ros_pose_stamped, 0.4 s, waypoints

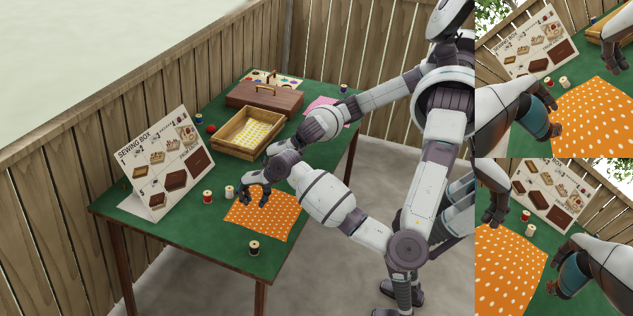R 606 286 78, 0 -1 -100, 100 0 0, 32, tips 21 32 153, 30 84 155, 6 84 155. L 609 486 83, 0 0 -100, -100 0 0, 31, tips 22 -32 153, 30 -83 155, 6 -84 154. Base. Camera 118 1625 1158, 36 -73 -58, -89 -45 1
right_pose: {position: {x: 0.6057, y: 0.2862, z: 0.0783}, orientation: {x: 0.705, y: 0.709, z: -0.005, w: 0.006}}
right_gripper: {position: 0.0316}
right_thumb: {thumb_x: 0.0212, thumb_y: 0.0321, thumb_z: 0.1530}
right_index: {index_x: 0.0297, index_y: 0.0841, index_z: 0.1547}
right_middle: {middle_x: 0.0060, middle_y: 0.0841, middle_z: 0.1548}
left_pose: {position: {x: 0.6092, y: 0.4859, z: 0.0829}, orientation: {x: 0.706, y: -0.708, z: 0.000, w: 0.002}}
left_gripper: {position: 0.0311}
left_thumb: {thumb_x: 0.0215, thumb_y: -0.0321, thumb_z: 0.1529}
left_index: {index_x: 0.0298, index_y: -0.0832, index_z: 0.1547}
left_middle: {middle_x: 0.0061, middle_y: -0.0842, middle_z: 0.1541}
base: {forward: 0.0000, left: 0.0000, turn_left: 0.000}

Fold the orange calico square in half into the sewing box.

right_pose: {position: {x: 0.5883, y: 0.3184, z: 0.0451}, orientation: {x: 0.705, y: 0.709, z: -0.004, w: 0.003}}
right_gripper: {position: 0.0315}
right_thumb: {thumb_x: 0.0211, thumb_y: 0.0321, thumb_z: 0.1531}
right_index: {index_x: 0.0298, index_y: 0.0840, index_z: 0.1547}
left_pose: {position: {x: 0.5900, y: 0.5199, z: 0.0490}, orientation: {x: 0.709, y: -0.705, z: 0.000, w: 0.002}}
left_thumb: {thumb_x: 0.0217, thumb_y: -0.0320, thumb_z: 0.1530}
left_index: {index_x: 0.0298, index_y: -0.0831, index_z: 0.1547}
left_middle: {middle_x: 0.0061, middle_y: -0.0841, middle_z: 0.1541}
